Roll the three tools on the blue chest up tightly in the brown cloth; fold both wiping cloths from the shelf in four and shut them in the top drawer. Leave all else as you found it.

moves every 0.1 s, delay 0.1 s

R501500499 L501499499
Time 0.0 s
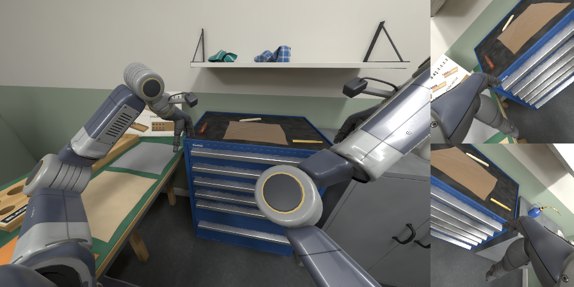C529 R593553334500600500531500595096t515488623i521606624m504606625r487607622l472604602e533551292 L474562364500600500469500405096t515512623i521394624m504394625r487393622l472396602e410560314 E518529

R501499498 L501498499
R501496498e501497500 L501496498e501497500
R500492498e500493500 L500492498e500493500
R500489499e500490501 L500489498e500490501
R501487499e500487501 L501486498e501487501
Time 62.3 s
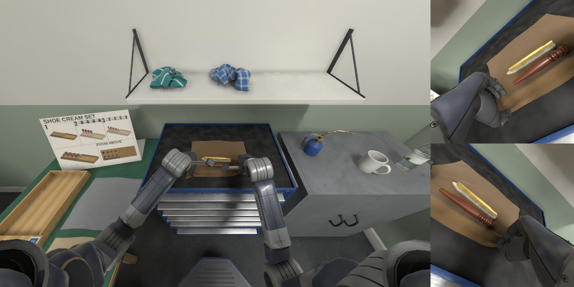C546 R531644343500600505500495600000t513549620i517555625m503552624r487549622l472551609e548636251 L476642344500600500500500400030t515476624i521431625m504431625r487430622l473428609e426628270 E500546

L500503499
L500505499
L501505499
L501504499
L500504499
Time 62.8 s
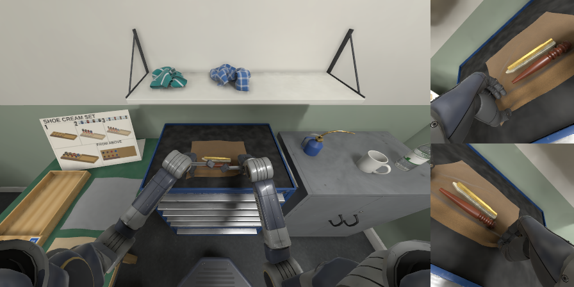C546 R531644343500600505500495600000t513549620i517555625m503552624r487549622l472551609e548636251 L476644344500600500500500400030t515476624i521431625m504430625r487430622l473428609e427629268 E500546

L500502499
hold
hold
L500500500t500496500i500504500m500504500r500504500l500504500
L500500502i500505500r500505500l500505500
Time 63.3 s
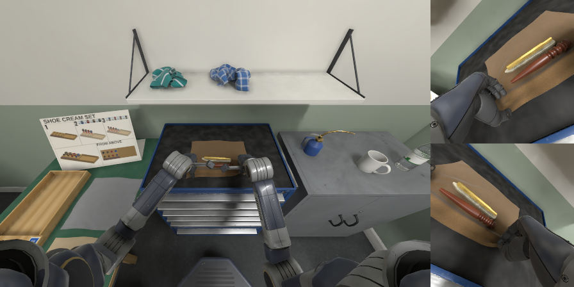C546 R531644343500600505500495600000t513549620i517555625m503552624r487549622l472551609e548636251 L476645345500600500500500400029t515475624i521431625m504431625r487431622l473429609e427629268 E500546

L500501503t500496500i500505500m500504500r500505500l500505500
L500501502t500496500i500505500m500504500r500505500l500505500
L500501502t500496500i500505500m500504500r500505500l500505500
L500501502t500496500i500505500m500504500r500505500l500505500
L500501502t500496500i500505500m500504500r500505500l500505500
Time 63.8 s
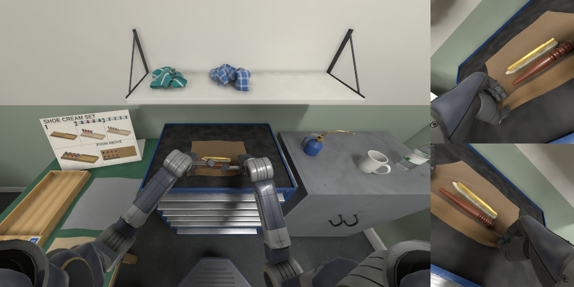C546 R531644343500600505500495600000t513549620i517555625m503552624r487549622l472551609e548636252 L476645347500600500500500400015t515469624i521440625m504438625r487439622l472437609e426628269 E500546

L500501502t500496500i500505500m500504500r500505500l500505500
L500501502t500496500i500505500m500505500r500506500l500505500
L500501502t500496500i500505500m500505500r500506500l500505500
Lt500495500i500505500m500505500r500506500l500505500
Lt500495500i500505500m500505500r500506500l500505500
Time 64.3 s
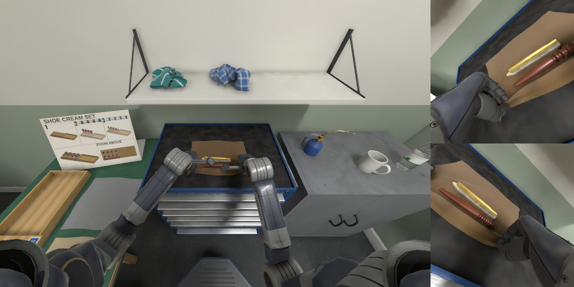C546 R531644343500600505500495600000t513549620i517555625m503552624r487549622l472551609e548636251 L476645348500600500500500400003t515464624i521447626m504445625r487448622l472445609e426627271 E500546

Lt500495500i500506499m500505500r500506500l500505500
Lt500494499m500505500l500504500
Lt500493499m500505500
Lt500493498i499505498m501501499
Lt501486496i499509497m501502499
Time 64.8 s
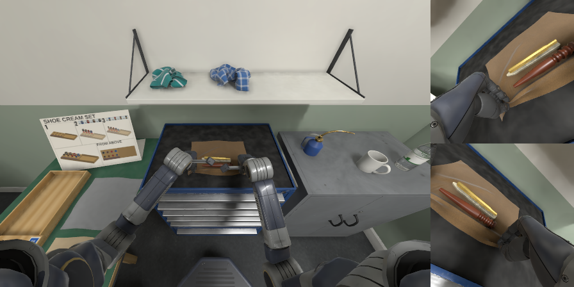C546 R531644343500600505500495600000t513549620i517555625m503552624r487549622l472551609e548636252 L476645348500600500500500400000t515462625i522449626m504450625r487454622l472451609e426627271 E500546

Lt502480492i498512495m501504497
Lt502479492i498513495
R500499500
R500496501499500500500 L500499499
R500493501498500500500 L500496500
R500492502497500500500 L500494500
R500492503497500500500 L500493500
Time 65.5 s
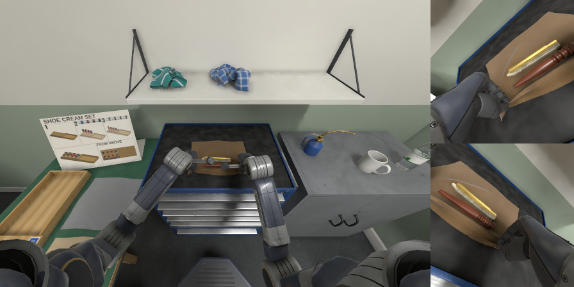C546 R531642344500600503500497600000t513549620i517555625m503552624r487549622l472551609e547635255 L476644348500600500500500400000t515461625i521449626m504450625r487454622l472451609e426627272 E500546

R500492504498500500500 L500493500
R500493504 L501493501
R501494504 L501494502
R501494505 L500495502
R500494506 L500495503
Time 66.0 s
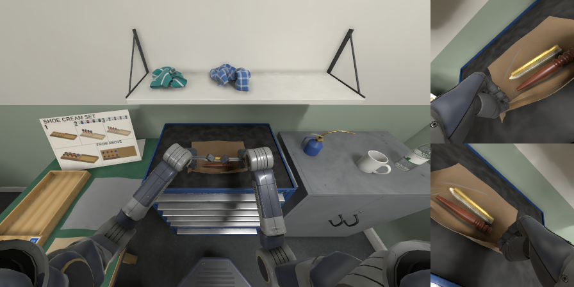C546 R531638347500600500500500600000t513549620i517555625m503552624r487549622l472551609e545634261 L476640349500600500500500400000t515461625i521449626m504450625r487454622l472451609e426625274 E500546

R500495506 L500495504
R500495506 L500496504
R500496506 L500496503
L500497501
R501499500
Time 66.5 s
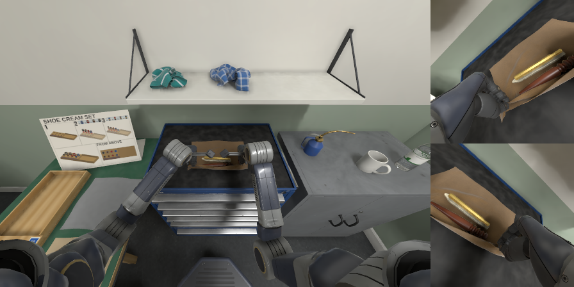C546 R531636350500600500500500600000t513549620i517555625m503552624r487549622l472551609e543633264 L476638352500600500500500400000t515461625i521449626m504450625r487454622l472451609e426624277 E500546

hold
hold
hold
R500498504 L500498503
R500497508 L500497506
R501497510 L500497507
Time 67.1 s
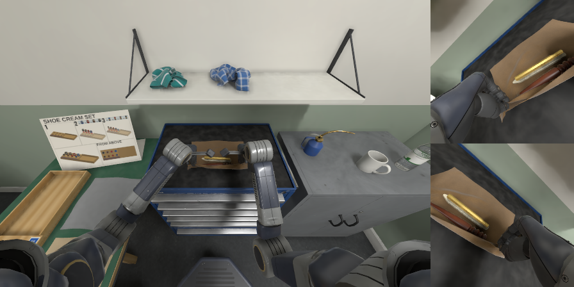C546 R531635352500600500500500600000t513549620i517555625m503552624r487549622l472551609e543632267 L476638353500600500500500400000t515461625i521449626m504450625r487454622l472451609e426623279 E500546

R501498511 L500497507
R501498511 L500498507
R500499510 L499499507
R500500510 L499499507e497494507
R501501510 L500500508
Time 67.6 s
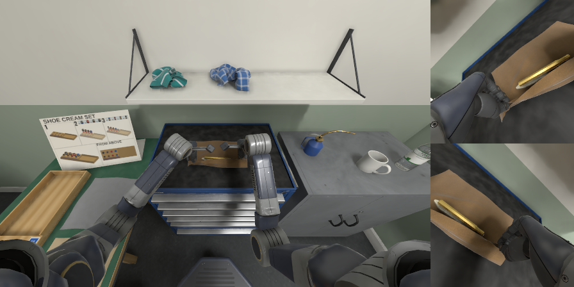C546 R531635358500600500500500600000t513549620i517555625m503552624r487549622l472551609e542630271 L476637357500600500500500400000t515461625i521449626m504450625r487454622l472451609e425621282 E500546

R501502510 L500500508
R501502510 L500501507
R501503509 L500502506
R501504508 L500502506
R500502505
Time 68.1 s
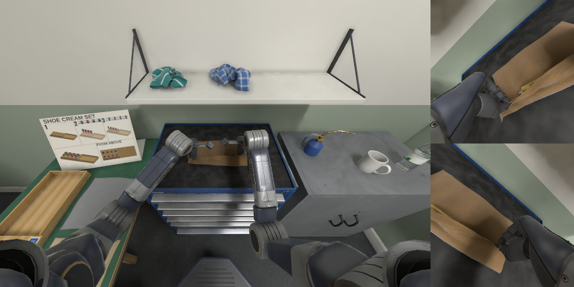C546 R531637364500600500500500600000t513549620i517555625m503552624r487549622l472551609e541628274 L475638362500600500500500400000t515461625i521449626m504450625r487454622l472451609e425619284 E500546

hold
L500499499
hold
hold
hold
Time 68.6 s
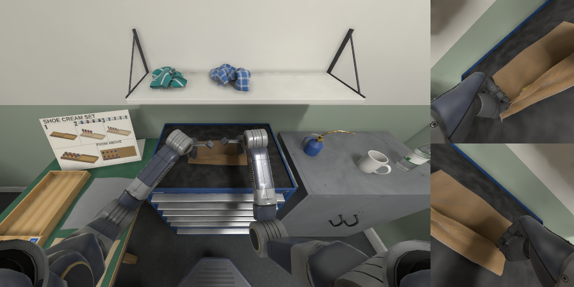C546 R531637365500600500500500600000t513549620i517555625m503552624r487549622l472551609e541628275 L475638363500600500500500400000t515461625i521449626m504450625r487454622l472451609e425619284 E500546

R500500502 L500500503
R500501506 L500500506
R501501508 L500500506
R501501507 L500501506
R500502506 L500501506
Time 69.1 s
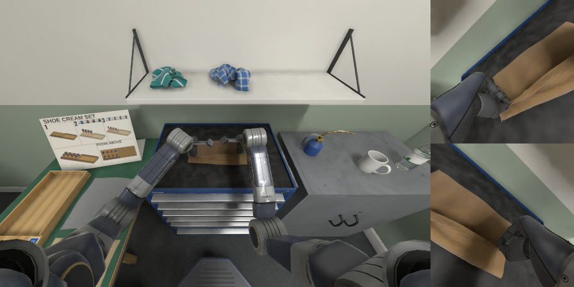C546 R531638368500600500500500600000t513549620i517555625m503552624r487549622l472551609e541627277 L475639365500600500500500400000t515461625i521449626m504450625r487454622l472451609e426618286 E500546

R501503506 L500502506
R501504506 L500503506
R501504506 L500503505
R501505505 L499504504
R501505504 L499505504
